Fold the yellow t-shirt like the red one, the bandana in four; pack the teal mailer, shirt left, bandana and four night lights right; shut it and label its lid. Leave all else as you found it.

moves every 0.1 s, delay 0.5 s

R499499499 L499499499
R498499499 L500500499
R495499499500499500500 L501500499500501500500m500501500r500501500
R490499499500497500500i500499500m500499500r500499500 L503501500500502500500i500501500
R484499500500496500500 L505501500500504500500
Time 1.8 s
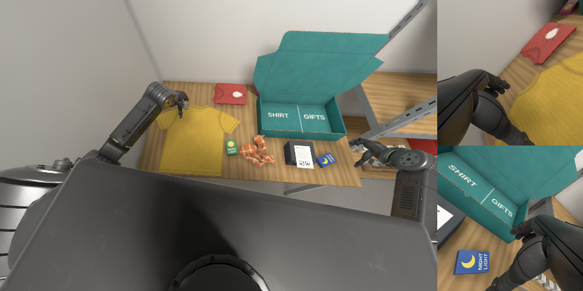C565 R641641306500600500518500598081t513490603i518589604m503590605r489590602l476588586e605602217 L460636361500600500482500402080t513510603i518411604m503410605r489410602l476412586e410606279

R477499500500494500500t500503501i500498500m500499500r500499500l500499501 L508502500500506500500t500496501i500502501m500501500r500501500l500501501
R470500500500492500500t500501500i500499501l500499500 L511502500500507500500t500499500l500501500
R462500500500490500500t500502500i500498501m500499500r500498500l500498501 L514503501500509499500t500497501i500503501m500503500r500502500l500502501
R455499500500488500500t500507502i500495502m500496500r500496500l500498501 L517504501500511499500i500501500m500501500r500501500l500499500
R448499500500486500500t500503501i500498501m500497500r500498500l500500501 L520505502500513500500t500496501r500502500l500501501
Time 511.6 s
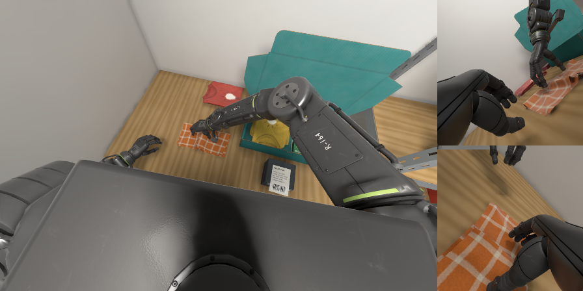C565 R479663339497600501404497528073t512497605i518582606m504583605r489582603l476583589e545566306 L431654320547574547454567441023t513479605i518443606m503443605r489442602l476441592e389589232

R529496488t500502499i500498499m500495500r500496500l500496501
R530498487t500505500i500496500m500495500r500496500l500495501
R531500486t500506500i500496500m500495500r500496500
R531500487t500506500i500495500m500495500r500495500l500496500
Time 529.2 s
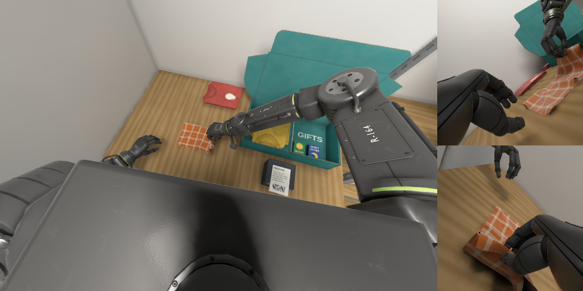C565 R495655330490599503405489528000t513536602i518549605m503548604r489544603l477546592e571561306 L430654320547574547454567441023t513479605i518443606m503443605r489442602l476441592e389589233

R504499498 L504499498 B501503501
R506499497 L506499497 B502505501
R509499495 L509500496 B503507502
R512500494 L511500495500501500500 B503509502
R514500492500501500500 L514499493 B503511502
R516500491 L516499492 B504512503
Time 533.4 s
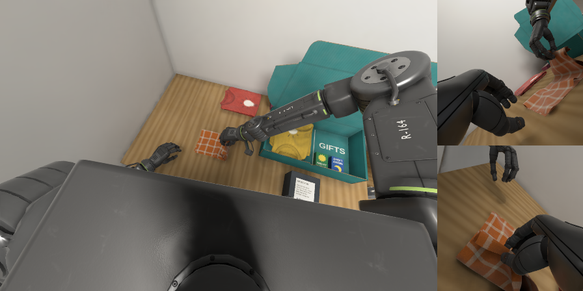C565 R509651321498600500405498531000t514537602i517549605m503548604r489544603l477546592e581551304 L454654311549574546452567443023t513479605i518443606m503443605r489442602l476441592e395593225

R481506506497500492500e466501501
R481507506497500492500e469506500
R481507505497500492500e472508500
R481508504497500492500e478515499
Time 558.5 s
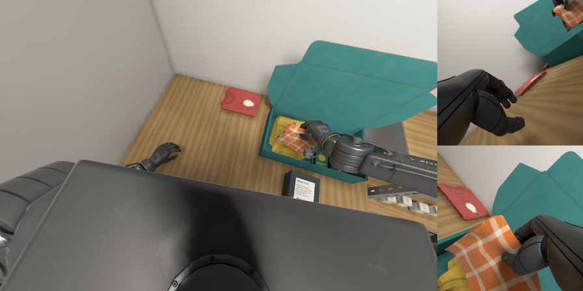C565 R581621317500597524501476597000t514538601i516550605m503548605r489545602l477546592e630550238 L454654311549574546452567443023t513479605i518443606m503443605r489442602l476441592e395593226

R538500476
R537500475
R536500475
R535500474
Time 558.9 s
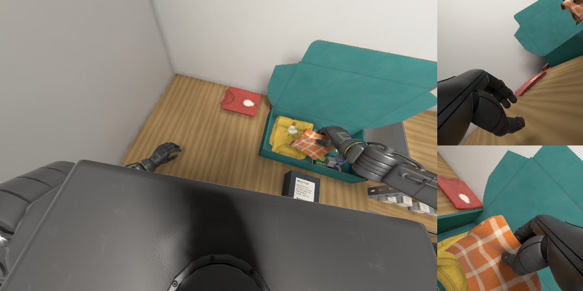C565 R595621311500597525501475597000t514538601i516550605m503548605r489545602l477546592e629551220 L454654311549574546452567443023t513479605i518443606m503443605r489442602l476441592e394593226

R534500475
R532501475
R529503476
R524505476
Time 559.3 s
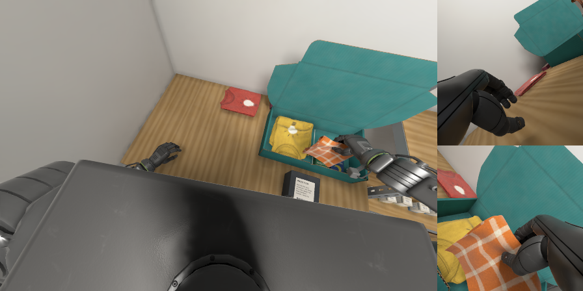C565 R608621304500597525501475597000t514538601i516550605m503548605r489545602l477546592e626549207 L454654311549574546452567443023t513479605i518443606m503443605r489442602l476441592e394593226

R521506477
R517507479
R514507482
R511506485
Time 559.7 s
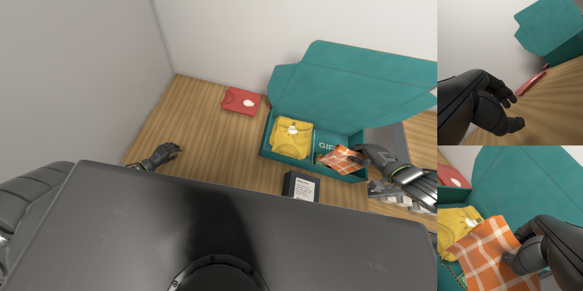C565 R619621295500597525501475597000t514538601i516550605m503548605r489545602l477546592e623543200 L454654311549574546452567443023t513479605i518443606m503443605r489442602l476441592e394593226

R508505488499499499500
R505503491
R503502494
R502500497500500500500
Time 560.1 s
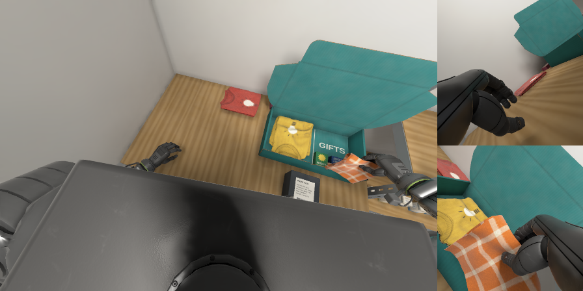C565 R627623287500597525501475597000t514538601i516550605m503548605r489545602l477546592e622540198 L454654311549574546452567443023t513479605i518443606m503443605r489442602l476441592e394593226

hold
hold
hold
R499500500
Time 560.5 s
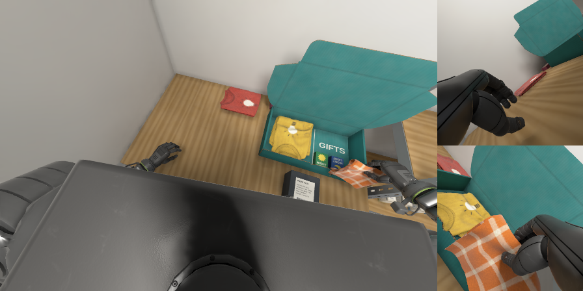C565 R630625283500597524500476597000t514538601i516550605m503548605r489545602l477546592e621539197 L454654311549574546452567443023t513479605i518443606m503443605r489442602l476441592e394593226

hold
hold
hold
hold
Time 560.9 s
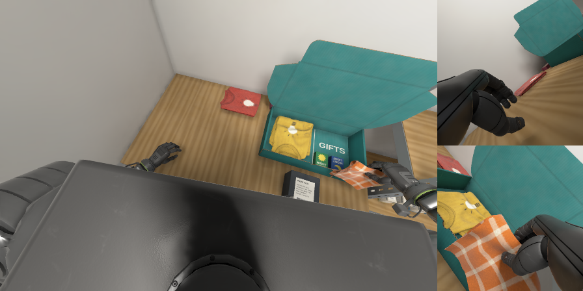C565 R631625282500597524500476597000t514538601i516550605m503548605r489545602l477546592e621538196 L454654311549574546452567443023t513479605i518443606m503443605r489442602l476441592e394593226

hold
hold
R500501501
R500503502
R501506503
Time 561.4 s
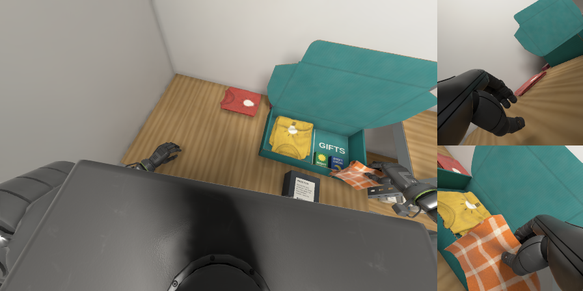C565 R631625282500597524500476597000t514538601i516550605m503548605r489545602l477546592e621538196 L454654311549574546452567443023t513479605i518443606m503443605r489442602l476441592e394593226

R502509505
R503512507
R504514510
R504515514
R505514517
R505513519
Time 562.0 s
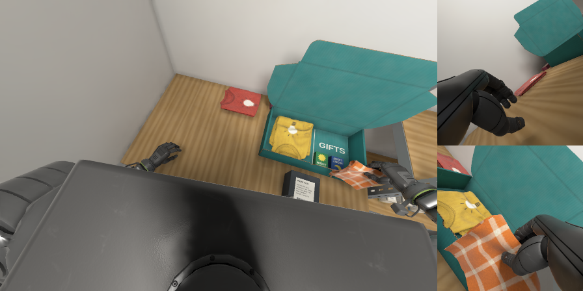C565 R631626283500597524500476597000t514538601i516550605m503548605r489545602l477546592e621539197 L454654311549574546452567443023t513479605i518443606m503443605r489442602l476441592e394593226

R506512520
R506512521
R506512520
R506513520
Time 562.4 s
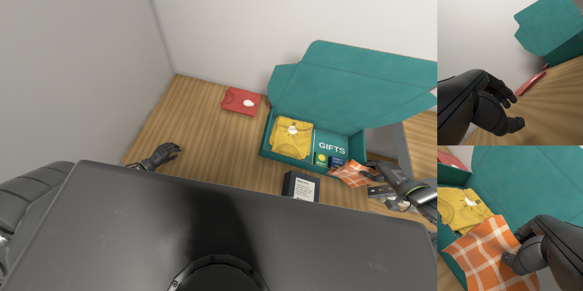C565 R632631286500597524500476597000t514538601i516550605m503548605r489545602l477546592e623544200 L454654311549574546452567443023t513479605i518443606m503443605r489442602l476441592e394593226

R506513519501500500500
R506513519e506509524
R505513518e507502531
R506513518e508496537
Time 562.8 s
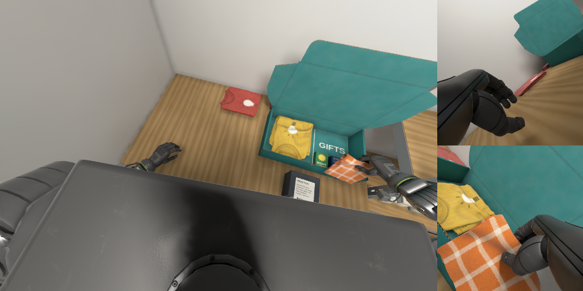C565 R634636292500597524500476597000t514538601i516550605m503548605r489545602l477546592e626549206 L454654311549574546452567443023t513479605i518443606m503443605r489442602l476441592e394593226

R507513519501501499500e507495539
R507513519e505498539
R506513519e502501536
R506513518501500499500e501506534
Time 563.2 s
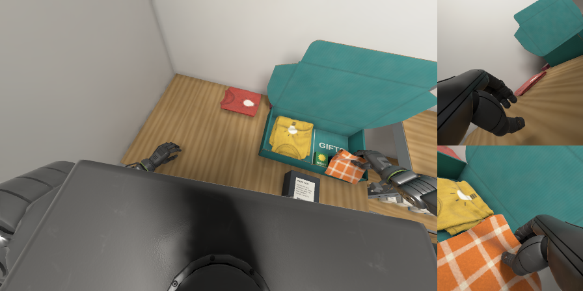C565 R637640299499597525500475597000t514538601i516550605m503548605r489545602l477546592e628553213 L454654311549574546452567443023t513479605i518443606m503443605r489442602l476441592e394593226

R505513518502500500500e499509530
R505514519e498513528
R505513519502500500500e497514524
R506513519e496515523
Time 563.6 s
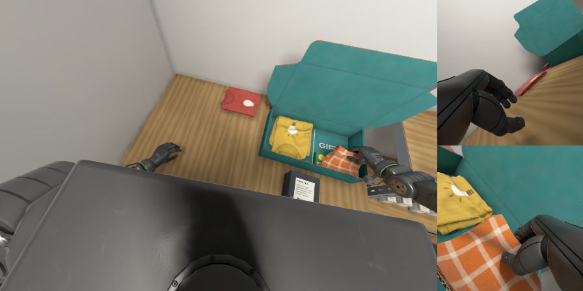C565 R639645305500597526501474597000t514538601i516550605m503548605r489545602l477546592e630552226 L454654311549574546452567443023t513479605i518443606m503443605r489442602l476441592e394593226

R507512519502500499500e495515520
R506511519e495517520
R506511519e494517519
R506511520501500500500e493518520
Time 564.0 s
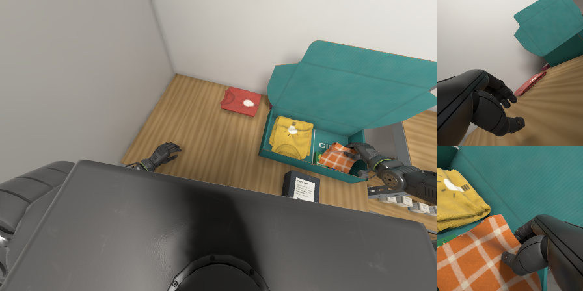C565 R641650312500596527500473596000t514538601i516550605m503548605r489545602l477546592e630554237 L454654311549574546452567443023t513479605i518443606m503443605r489442602l476441592e394593226

R506510520e492518519
R506510519501501500500e492519518
R506509518
R506508516502501499500
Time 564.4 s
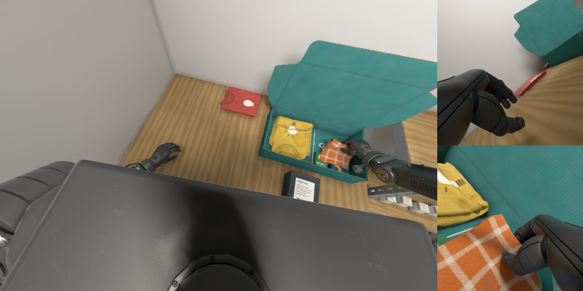C565 R643655318500596529500471596000t514538601i516550605m503548605r489545602l477546592e628559244 L454654311549574546452567443023t513479605i518443606m503443605r489442602l476441592e394594226

R505506513
R503503509501500499500
R502501506
R501500503
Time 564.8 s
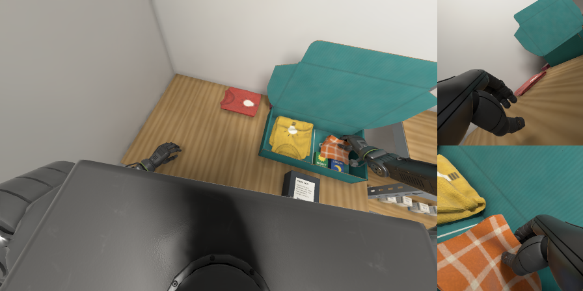C565 R645659325499596529500471596000t514538601i516550605m503548605r489545602l477546592e626565251 L454654311549574546452567443023t513479605i518443606m503443605r489442602l476441592e394593226

hold
hold
hold
hold
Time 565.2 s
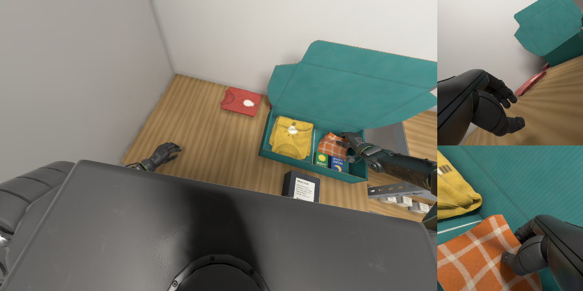C565 R647661330500595531501469595000t514538601i516550605m503548605r489545602l477546592e623570256 L454654311549574546452567443023t513479605i518443606m503443605r489442602l476441592e394593226

hold
R499499499
R498499499
hold
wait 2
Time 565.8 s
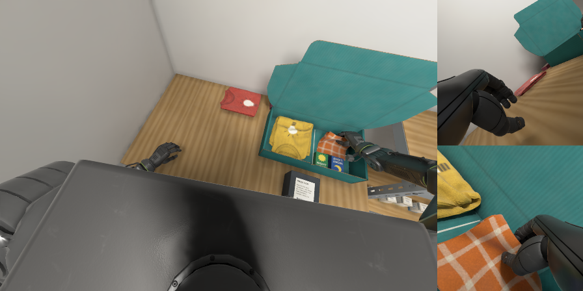C565 R647661331500595531501469595000t514538601i516550605m503548605r489545602l477546592e622570257 L454654311549574546452567443023t513479605i518443606m503443605r489442602l476441592e394593226

R499500500
R500501501499501500500
R500504503498501500500
R500506505498502500500
R500508507497502500500
R500508507497503500500
R501508507497502500500
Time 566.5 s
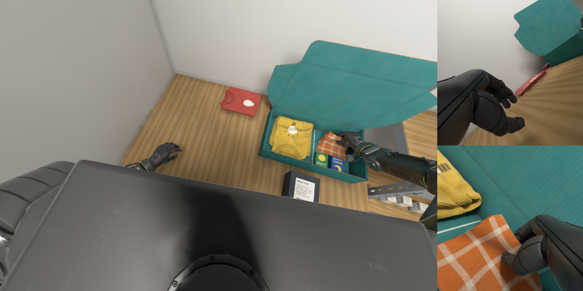C565 R647661331500595531501469595000t514538601i516550605m503548605r489545602l477546592e623570257 L454654311549574546452567443023t513479605i518443606m503443605r489442602l476441592e394593226

R501508507497502500500
R500506506498502500500e493509506
R500504504e495507502
R500502502499501499500e498505500
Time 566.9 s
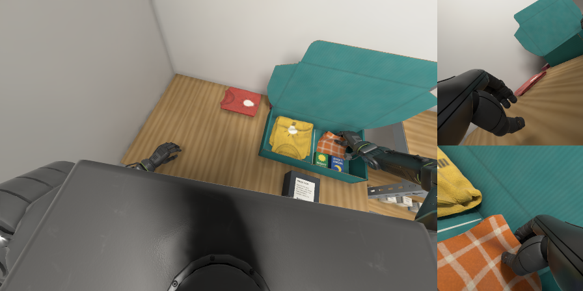C565 R647663333500596529502471596000t514538601i516550605m503548605r489545602l477546592e621572260 L454654311549574546452567443023t513479605i518443606m503443605r489442602l476441592e394593226

R500500500
hold
hold
hold
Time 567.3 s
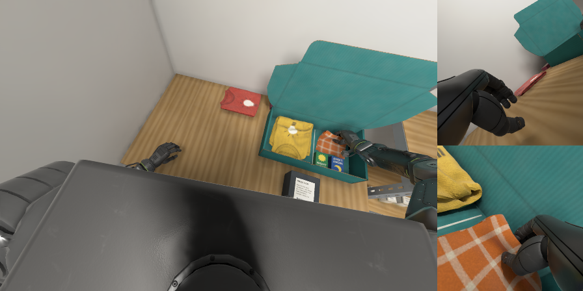C565 R648666335501597525505475597000t514538601i516550605m503548605r489545602l477546592e618575263 L454654311549574546452567443023t513479605i518443606m503443605r489442602l476441592e394593226

R500499500500502500500
R500500501500504501500t501510496i501490497m501496499r500501500l500502500
R500499502501504501500t500497501i501498499m501502500r500506500l500505500
R500499502503502500500t499490503i501502500m501504500r501507500l500506500
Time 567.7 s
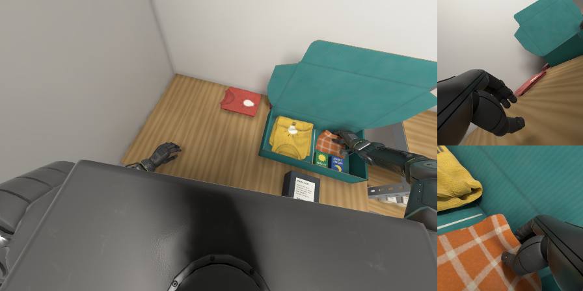C565 R648667336501597524505476597000t514538601i516550605m503548605r489545602l477546592e618576263 L454654311549574546452567443023t513479605i518443606m503443605r489442602l476441592e394593226

R500497503504501499500t499484503i500508500m500509500r501508500l500508500
R500497502505500499500t499489502i500504501m500503501r500503500l500505500
R499497502506500499500t500491500i500506500m500506500r500507500l500507500
R500497502506500500500t500497500i500501500m500501500r500503500l500504500
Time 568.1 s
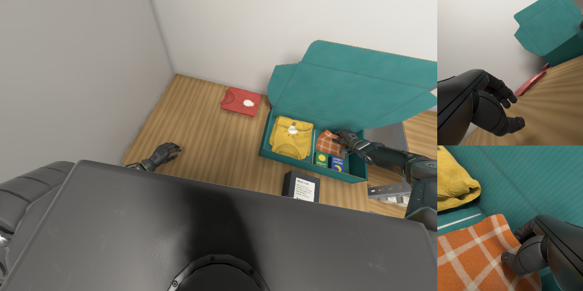C565 R648667336502597524508476597000t514537602i517550605m503549605r489546602l477547592e618576263 L454654311549574546452567443023t513479605i518443606m503443605r489442602l476441592e394593226

R500496501506500500500t500495500i500505500m500505500r500506500l500507500
R499495500506500499500
R499492499505500499500
R499488498504500499500
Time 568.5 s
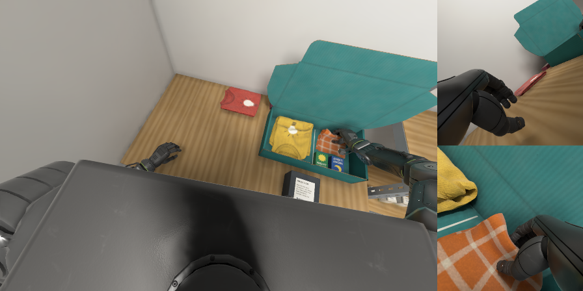C565 R648667337502596528509472596019t513524604i518555605m503555605r490554602l477555592e618577262 L454654311549574546452567443023t513479605i518443606m503443605r489442602l476441592e394593226

R499483496
R498479495502500500500
R498481493
R498484490502501500500
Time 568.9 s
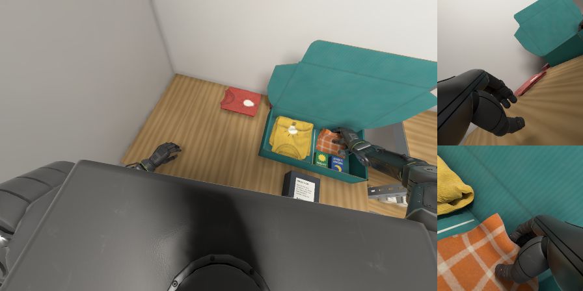C565 R648665338503594535509465593029t513519604i518560605m503560605r489560602l477562592e618578261 L454654311549574546452567443023t513479605i518443606m503443605r489442602l476441592e394593226

R497485486502503500500
R496482483502504500500
R495479481503504500500
R495478479
